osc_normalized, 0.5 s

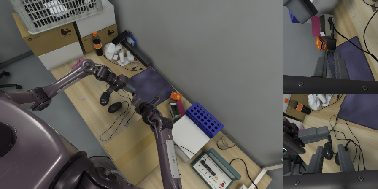R 520 -73 277, 49 64 -58, 19 -74 -65, 26. L 569 -9 244, 30 -73 -61, -31 53 -79, 11. Base. Camera 122 -309 1080, 46 24 -85, 51 -86 3

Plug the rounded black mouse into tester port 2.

[0.000, 0.000, 0.000, 0.000, 0.000, 0.000, 0.53, -0.012, -0.034, 0.008, -0.091, 0.207, 0.008, 0.99, 0.000, 0.000, 0.000]
